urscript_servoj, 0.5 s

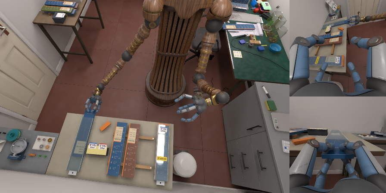R joints -96 -30 120 58 147 -37 9, 730 -741 10, 99 -7 10, 1 -74 -67, 33, tips 0 -27 175, 22 -2 175, -2 25 175, -25 1 175. L joints -6 33 10 103 60 -104 70, 742 16 295, 23 -87 -43, -83 -41 39, 120, tips 0 70 179, 69 0 179, 0 -69 179, -69 0 179. Torso joints 323. Base. Camera 1120 -207 1262, -43 -4 -90, -10 100 0
servoj([-1.6674, -0.5211, 2.0999, 1.0122, 2.5724, -0.6453, 0.1512]) # right
rq_move(212) # right
set_thumb([0.000, -0.027, 0.175]) # right
set_index([0.022, -0.002, 0.175]) # right
set_middle([-0.002, 0.025, 0.175]) # right
set_ring([-0.025, 0.001, 0.175]) # right
servoj([-0.0963, 0.5822, 0.1795, 1.8056, 1.0476, -1.8144, 1.2170]) # left
rq_move(99) # left
set_thumb([0.000, 0.070, 0.179]) # left
set_index([0.069, 0.000, 0.179]) # left
set_middle([0.000, -0.069, 0.179]) # left
set_ring([-0.069, 0.000, 0.179]) # left
set_torso([0.323])
set_base([0.000, 0.000, 0.0000])

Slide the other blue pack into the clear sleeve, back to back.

servoj([-1.5666, -0.5177, 2.0202, 1.0952, 2.4607, -0.6172, 0.2904]) # right
rq_move(193) # right
set_thumb([0.000, -0.033, 0.178]) # right
set_index([0.033, -0.001, 0.179]) # right
set_middle([-0.001, 0.033, 0.178]) # right
set_ring([-0.033, 0.000, 0.178]) # right
servoj([-0.0963, 0.5810, 0.1796, 1.8076, 1.0478, -1.8143, 1.2169]) # left
rq_move(98) # left
set_index([0.070, 0.000, 0.179]) # left
set_middle([0.000, -0.070, 0.179]) # left
set_ring([-0.070, 0.000, 0.179]) # left
set_base([0.000, 0.000, 0.0002])
